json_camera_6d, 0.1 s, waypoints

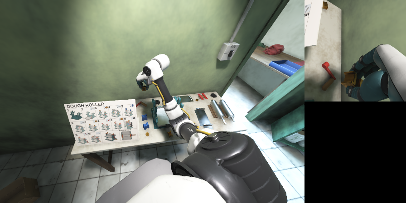R -51 -90 666, 7 53 84, -94 -26 24, 19, tips 13 31 125, 21 64 127, 3 65 128, -12 74 121, -27 76 109. Base. Head -34 47. Camera 720, 0 -68 -73
{"arm": {"position": [-0.051, -0.090, 0.666], "rotation": [-0.346, 0.807, -0.479, -0.935, -0.256, 0.244], "gripper": 0.019, "thumb": [0.013, 0.031, 0.125], "index": [0.021, 0.064, 0.127], "middle": [0.003, 0.065, 0.128], "ring": [-0.012, 0.074, 0.121], "little": [-0.027, 0.076, 0.109]}, "base": [0.000, 0.000, 0.000], "head": [-0.594, 0.820]}

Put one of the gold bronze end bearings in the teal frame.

{"arm": {"position": [-0.050, -0.091, 0.666], "rotation": [-0.354, 0.805, -0.477, -0.932, -0.263, 0.248], "gripper": 0.004, "thumb": [0.013, 0.047, 0.121], "index": [0.021, 0.057, 0.125], "middle": [0.004, 0.059, 0.126], "ring": [-0.012, 0.075, 0.121], "little": [-0.027, 0.076, 0.109]}, "base": [-0.022, -0.032, -0.018], "head": [-0.592, 0.819]}
